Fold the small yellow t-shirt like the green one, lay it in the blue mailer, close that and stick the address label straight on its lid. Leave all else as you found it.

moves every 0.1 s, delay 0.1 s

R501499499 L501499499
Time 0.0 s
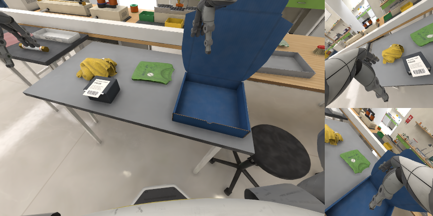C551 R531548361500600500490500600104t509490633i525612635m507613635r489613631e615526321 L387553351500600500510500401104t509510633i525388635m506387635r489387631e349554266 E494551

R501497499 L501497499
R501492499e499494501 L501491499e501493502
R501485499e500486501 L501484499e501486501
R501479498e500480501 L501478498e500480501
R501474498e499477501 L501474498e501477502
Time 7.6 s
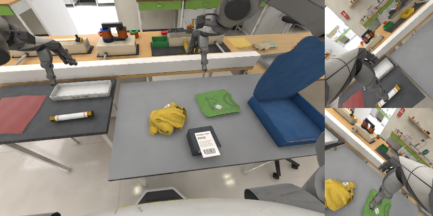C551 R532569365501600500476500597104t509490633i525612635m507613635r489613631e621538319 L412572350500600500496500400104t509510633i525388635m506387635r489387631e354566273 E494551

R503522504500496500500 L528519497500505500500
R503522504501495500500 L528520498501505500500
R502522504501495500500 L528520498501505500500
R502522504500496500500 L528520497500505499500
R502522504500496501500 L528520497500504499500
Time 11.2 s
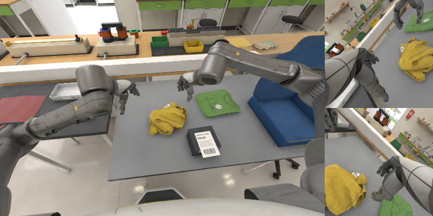C551 R527615364499600500468499595058t513514634i525588636m506587635r489587631e621564317 L463611347500600500467500406104t509510633i525388635m506387635r489387631e380596293 E494551

R491509489500508499500t500503500i500495500m500495500r500495500
R491509490500508500500t500502500i500497500m500497500
R493510491500508500500t500501500i500497500m500498500
R494510492500508499500t501515498i499490498m500496499
R495510494500507499500t500501500i500499500m500499500
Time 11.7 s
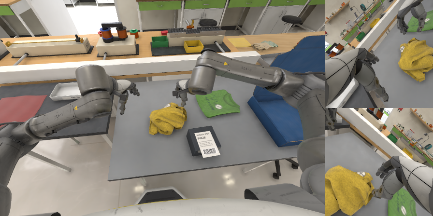C551 R522621359499600500483500599043t514521634i525579636m506580635r489581631e614570321 L463611347500600500467500406104t509510633i525388635m506387635r489387631e380596293 E494551

R496510495500505500500t500499500i500503500
R497512496t499494501
R497513496
R498514496
R498515497
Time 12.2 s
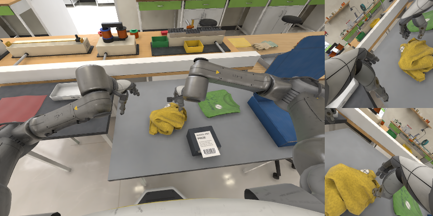C551 R520627357500600500489500599042t514522634i525580635m506579635r489581631e611575322 L463611347500600500467500406104t509510633i525388635m506387635r489387631e380596293 E494551

R498516497
R498516498e497515496
R499516498e497514496
R499514498
R499511498
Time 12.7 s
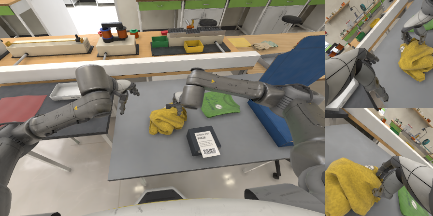C551 R519636356500600500489500599042t514522634i525580635m506579635r489581631e610581321 L463610347500600500467500406104t509510633i525388635m506387635r489387631e380596293 E494551

R500508499
hold
R500501499
hold
R500499499
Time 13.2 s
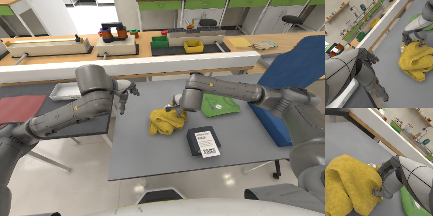C551 R519640356500600500489500599042t514522634i525580635m506579635r489581631e609583320 L463610347500600500467500406104t509510633i525388635m506387635r489387631e380596293 E494551

hold
Rt500502500i500499500m500498500r500498500
Rt501505500i500495500m500495500r500495500
Rr500495500
Rt501504500i500495500m500495500r500495500
Rt501504500i500495500m500495500r500495500
Ri500495500m500495500r500495500
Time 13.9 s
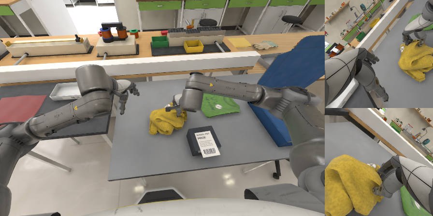C551 R519640356500600500489500599032t515527634i525575635m506574635r489575631e609583320 L463610347500600500467500406104t509510633i525388635m506387635r489387631e380596293 E494551

Rt501503500i500495500m500495500r500495500
Rt501504500i500495500m500495500r500495500
Ri500495500m500495500r500495500
Rt501504500i500495500m500495500r500495500
Rt501504500i500495500m500495500r500495500
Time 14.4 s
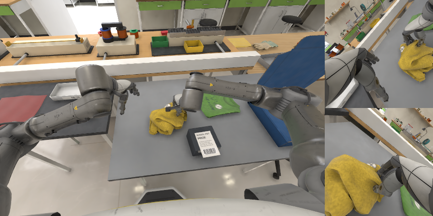C551 R519640356500600500489500599020t515531634i525568635m506566635r489568631e609583320 L463610347500600500467500406104t509510633i525388635m506387635r489387631e380596293 E494551

Rt501504500i500495500m500495500r500495500
Rt501504500i500495500m500495500r500495500
Rt501504500i500495500m500495500r500495500
Rt501504500i500494500m500495500r500495500
Rt501504500i500494500m500495500r500494500
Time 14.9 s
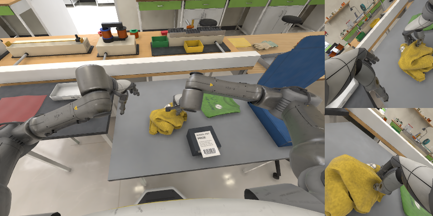C551 R519640356500600500489500599007t516537634i525560636m506559636r489560632e609583320 L463610347500600500467500406104t509510633i525388635m506387635r489387631e380596293 E494551

Rt501504500i500494499m500494499r500494500
Rt501505500i500493498r500495500
Rt501507500
Rt501511497i498494498
Rt503527489i496486494m499491495
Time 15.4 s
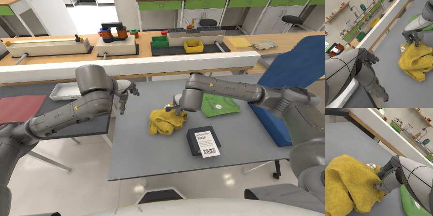C551 R519640356500600500489500599001t516538636i526555636m507554636r489552632e609583320 L463610347500600500467500406104t509510633i525388635m506387635r489387631e380596293 E494551

Rt506541479i493477489m499486493
Rt506544476i493475487m499485492
Rt506542477i492476488
Rt506541477
Rt506541477
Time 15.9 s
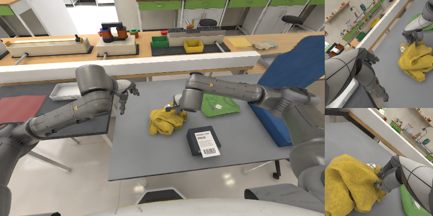C551 R519640356500600500489500599000t517542634i526554636m504553636r489551631e609583320 L463610347500600500467500406104t509510633i525388635m506387635r489387631e380596293 E494551

Rt506541477
Rt506541477i492475487m501486492
Rt506541477
Rt506541477
Rt506541477
Rt506541477
Rt506541477
R500498499t506541477
R499494500t506541477
R498488501t506541477
R498483501t506541477
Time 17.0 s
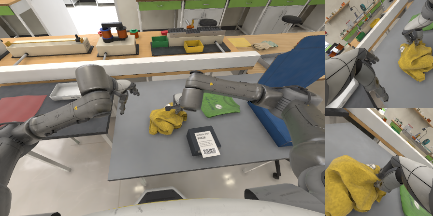C551 R519638357500600500489500599000t517542634i526554636m505553636r489552632e609582320 L463610347500600500467500406104t509510633i525388635m506387635r489387631e380596293 E494551

R498479501500501500500t506541477
R497475502t506541477
R496473503t506541477
R496474502t506541477
R496474502t506541477
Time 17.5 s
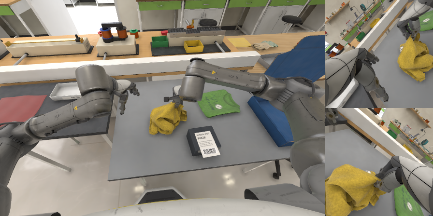C551 R517626358499600500490500599000t517542634i526554636m505553636r489552632e608576324 L463610347500600500467500406104t509510633i525388635m506387635r489387631e380596293 E494551

R496473503t506541477
R497473503t506541477
R497473502t506541477e494489506
R496473502t506541477e493490506
R496474503t506541477
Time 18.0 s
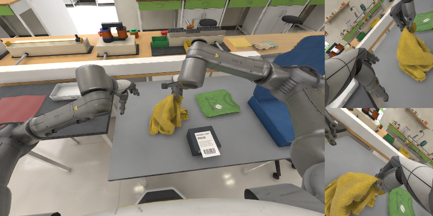C551 R516611360500600500490500599000t517542634i526554636m505553636r489552632e606568327 L463610347500600500467500406104t509510633i525388635m506387635r489387631e380596293 E494551

R496474503t506541477
R497474502t506541477
R496474502t506541477
R497476502t506541477
R497479502t506541477
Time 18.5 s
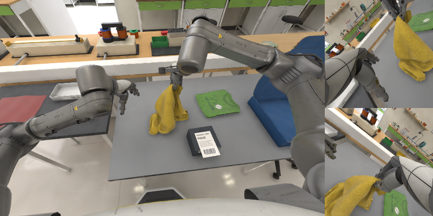C551 R513598362500600500490500599000t517542634i526554636m505553636r489552632e603561330 L463611347500600500467500406104t509510633i525388635m506387635r489387631e380596293 E494551

R498484501t506541477
R499489500t506541477
Rt506541477
R500498499t506541477
Rt506541477
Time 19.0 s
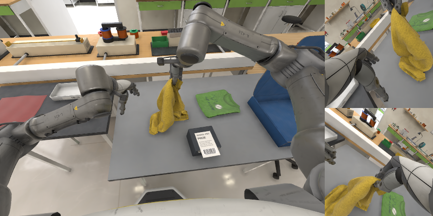C551 R513592363500600500490500599000t517542634i526554636m505553636r489552632e601556332 L463611347500600500467500406104t509510633i525388635m506387635r489387631e380596293 E494551

Rt506541477
Rt506541477
Rt506541477
Rt506541477
Rt506541477
Rt506541477
Rt506541477
Rt506541477
Rt506541477
Rt506541477
R500495499t506541477 L499497499501501499500
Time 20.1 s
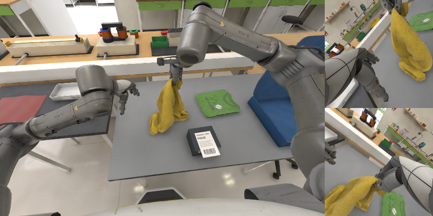C551 R513592363500600500490500599000t517542634i526554636m505553636r489552632e601556332 L463611347500600500467500406104t509510633i525388635m506387635r489387631e380596293 E494551

R499490499501501500500t506541477 L498495499
R498483499502501500500t506541477 L496493498502502499500
R497479500503500500500t506541477e495492503 L494491498503502499500
R496474500504500500500t506541477e494491504 L493490498503503498500
R496472500504500500500t506541477 L493489498504503498500
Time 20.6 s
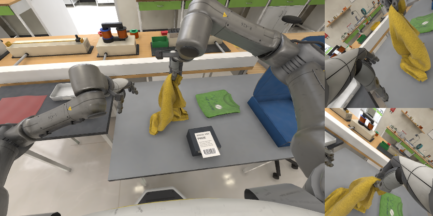C551 R512585363500600504491496599000t517542634i526554636m505553636r489552632e600553333 L461608347502600504464504407104t509510633i525388635m506387635r489387631e377596291 E494551

R496471500504500500500t506541477 L493488499504503498500
R496470500504500500500t506541477e496478502 L493487499504503498500e495497495
R496470500504500500500t506541477e498471500 L493488498503503498500e491497491
R497470501504500501500t506541477e499473499 L493488498503504497500
R497470501505500501500t506541477e497481500 L493487499504504497500
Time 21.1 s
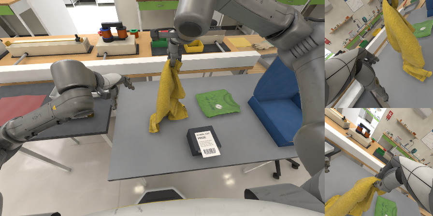C551 R509568364499599511490489599000t517542634i526554636m505553636r489552632e597542334 L457601347506599510459512410104t509510633i525388635m506387635r489387631e372593286 E494551

R497471500505500500500t506541477e495485501 L493489498504503498500
R496470500504500500500t506541477e495476499 L493488499504503498500
R496471500504500501500t506541477e498471496 L493488499504503498500
R496470500504500501500t506541477 L493488498504503498500
R497470500504500501500t506541477 L493488498504503498500e495501491
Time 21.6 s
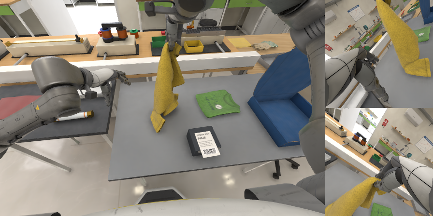C551 R507553366498598520491480598000t517542634i526554636m505553636r489552632e596528333 L453595347511598517454520414104t509510633i525388635m506387635r489387631e366591280 E494551

R497470500505500501500t506541477 L494488499504503498500e505516494
R497471501505500500500t506541477 L494489499503504498500e517532496
R497471501504500500500t506541477 L494488500503504498500e525538499
R497471500504500501500t506541477 L493488499504503498500e528537501
R497471500505500501500t506541477 L493488498504503498500e524528501
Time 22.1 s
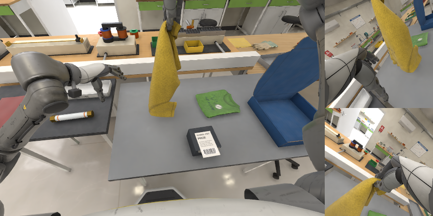C551 R505537367498596527491473596000t517542634i526554636m505553636r489552632e593519332 L450588348517596523449528419104t509510633i525388635m506387635r489387631e371601277 E494551

R497471499505500500500t506541477e497476493 L493489498503503498500e516517500
R496470499505500500500t506541477e497473491 L494489499504503499500e506507499
R496470500505500501500t506541477 L493488498504503499500e499501497
R497471501504500501500t506541477 L493487498504503498500e496498497
R497471501504500501500t506541477 L494488499503503498500
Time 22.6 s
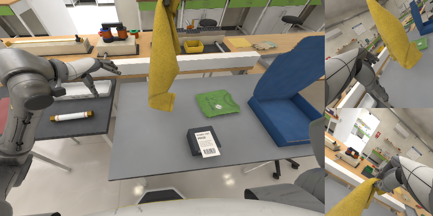C551 R503521368497594535491465593000t517542634i526554636m505553636r489552632e591508329 L445582348522593528445536424104t509510633i525388635m506387635r489387631e377610276 E494551

R498473500504500501500t506541477 L494489499503503498500
R498475499504500500500t506541477 L494490499503503498500
R498480499504500500500t506541477 L496492499503502499500
R499485499t506541477 L497494499502501499500
R500491499t506541477
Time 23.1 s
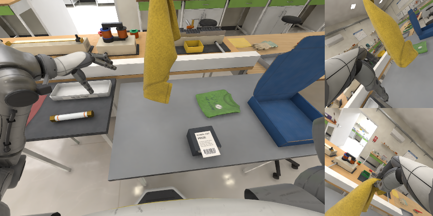C551 R501508369497591541491459591000t517542634i526554636m505553636r489552632e588501327 L443577348526591533443542429104t509510633i525388635m506387635r489387631e374608274 E494551

R501497499501500501500t506541477
Rt506541477 L501499499
Rt506541477
Rt506541477
Rt506541477
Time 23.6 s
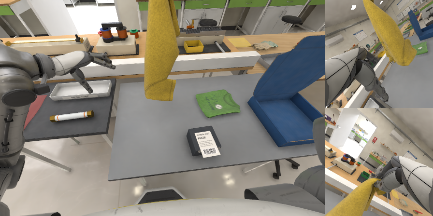C551 R501507369496591542491458590000t517542634i526554636m505553636r489552632e587500327 L442577348527591533443542430104t509510633i525388635m506387635r489387631e374608273 E494551

Rt506541477
R502499498t506541477 L501498498
Rt506541477
Rt506541477
Rt506541477
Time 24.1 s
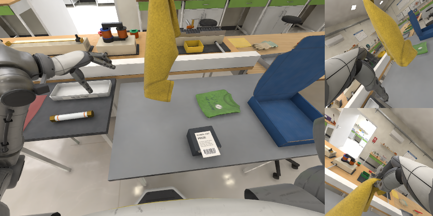C551 R501507369496591542491458590000t517542634i526554636m505553636r489552632e588500326 L442576348527591533443542430104t509510633i525388635m506387635r489387631e374608273 E494551

Rt506541477
Rt506541477
Rt506541477
Rt506541477 E501492
Rt506541477 E505471
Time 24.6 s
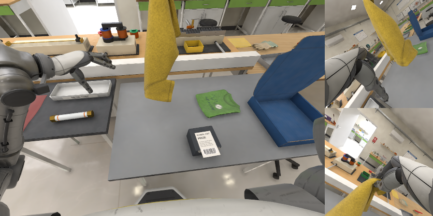C551 R501507369496591542491458590000t517542634i526554636m505553636r489552632e588500326 L442576348527591533443542430104t509510633i525388635m506387635r489387631e374608273 E494551

Rt506541477 E510447
Rt506541477 E512437
Rt506541477 E509449
Rt506541477
Rt506541477
